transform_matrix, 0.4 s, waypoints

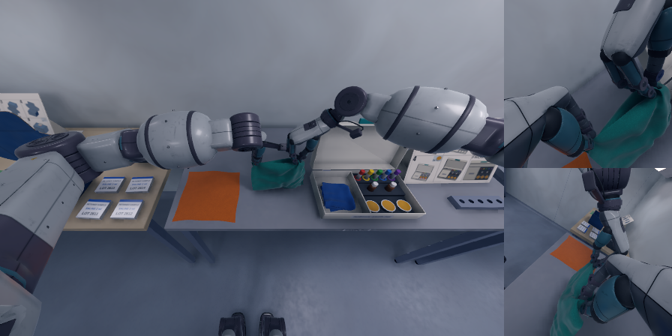R 586 -177 195, 0 0 -100, 7 100 0, 0, tips 23 51 153, 36 65 155, 6 61 155. L 592 -22 179, 1 0 -100, -99 14 -1, 0, tips 18 -48 154, 29 -61 154, 6 -61 155. Base. Head 0 50. Camera 135 0 671, 64 0 -77, 0 -100 0
right matrix: -0.997 0.074 -0.002 0.586 0.074 0.997 -0.004 -0.177 0.002 -0.004 -1.000 0.195; gripper: 0.000; thumb: 0.023 0.051 0.153; index: 0.036 0.065 0.155; middle: 0.006 0.061 0.155
left matrix: -0.140 -0.990 0.009 0.592 -0.990 0.140 -0.003 -0.022 0.002 -0.010 -1.000 0.179; gripper: 0.000; thumb: 0.018 -0.048 0.154; index: 0.029 -0.061 0.154; middle: 0.006 -0.061 0.155
base: 0.000 0.000 0.000
head: 0.000 0.873

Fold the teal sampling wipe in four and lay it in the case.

right matrix: -0.992 0.130 -0.003 0.611 0.130 0.991 0.016 -0.173 0.005 0.015 -1.000 0.247; thumb: 0.025 0.080 0.141; index: 0.029 0.047 0.146; middle: 0.007 0.051 0.149
left matrix: -0.160 -0.987 0.000 0.615 -0.987 0.160 -0.007 -0.013 0.007 -0.001 -1.000 0.232; thumb: 0.025 -0.080 0.141; index: 0.029 -0.041 0.145; middle: 0.006 -0.050 0.149
head: -0.002 0.873
